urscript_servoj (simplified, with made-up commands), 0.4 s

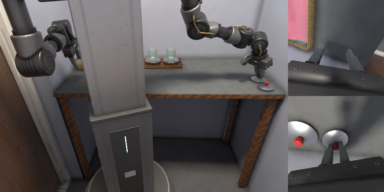R joints 11 22 110 64 14 -60 -44, 44 -786 34, 5 -37 -93, 99 14 0, 17. L joints -10 1 -17 115 6 -86 80, 397 150 130, 32 -13 -94, -88 34 -34, 61. Torso joints 944. Base. Camera -698 55 511, 83 -21 -52, -28 -96 -5
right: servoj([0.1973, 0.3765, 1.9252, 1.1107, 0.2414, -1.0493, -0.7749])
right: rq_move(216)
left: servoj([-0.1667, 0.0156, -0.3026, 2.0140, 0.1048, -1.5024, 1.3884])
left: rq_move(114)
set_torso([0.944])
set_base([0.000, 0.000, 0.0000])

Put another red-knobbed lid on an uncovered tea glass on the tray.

right: servoj([0.2106, 0.3080, 1.8221, 1.3215, 0.3288, -1.1966, -0.7725])
right: rq_move(232)
left: servoj([-0.1675, 0.0132, -0.2988, 2.0136, 0.1040, -1.5020, 1.3848])
